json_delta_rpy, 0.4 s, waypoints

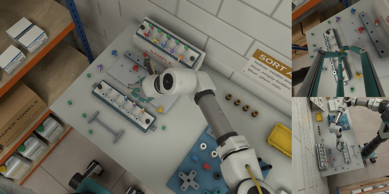R 510 10 92, -2 56 -83, 53 -70 -49, 17, tips 0 21 185, 11 5 200, -10 5 200. Base. Camera 191 -249 1006, 32 20 -92, 54 -84 0

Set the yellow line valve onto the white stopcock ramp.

{"arm": {"position": {"x": -28.4, "y": 58.6, "z": -15.4}, "rotation": {"roll": 8.3, "pitch": 18.5, "yaw": -6.2}, "grip": 0.01, "thumb": {"thumb_x": 0.0, "thumb_y": 0.4, "thumb_z": 0.2}, "index": {"index_x": -6.5, "index_y": -1.5, "index_z": -2.0}, "middle": {"middle_x": 6.6, "middle_y": -1.8, "middle_z": -2.0}}}
